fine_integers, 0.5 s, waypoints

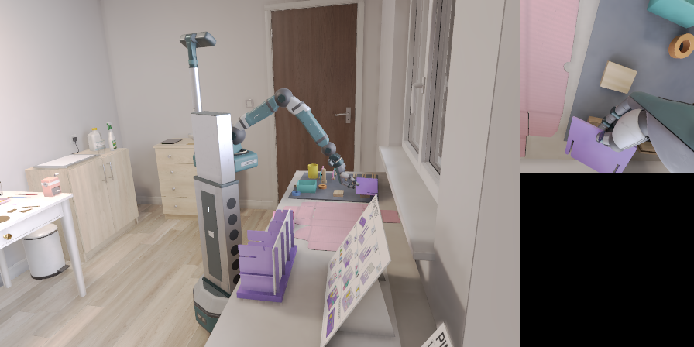R 384 -577 69, 21 -90 -38, 21 42 -88, 0, tips 15 39 124, 21 53 125, 5 52 126. Base. Camera -1152 -1586 669, 63 72 -28, 74 -67 -5
38419,-57652,6907,929,23926,-15468,0,1545,3898,12408,2138,5298,12527,475,5205,12565,0,0,0

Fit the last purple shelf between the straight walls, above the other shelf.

38126,-57299,9942,1337,21663,-16959,0,1711,5686,11684,2014,4144,12045,448,4454,12262,0,0,0
